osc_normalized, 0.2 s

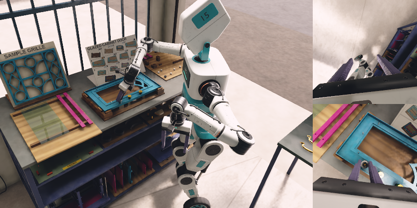R 533 -94 90, 35 -21 -91, -51 -86 0, 29. L 260 419 169, 0 0 -100, 94 -35 0, 95. Base. Camera 465 1294 1123, -10 -78 -61, -100 9 4

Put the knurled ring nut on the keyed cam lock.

[0.000, 0.000, -0.028, 0.000, 0.000, 0.000, 1.00, 0.000, 0.000, 0.000, 0.000, 0.000, 0.000, -0.48, 0.000, 0.000, 0.000]
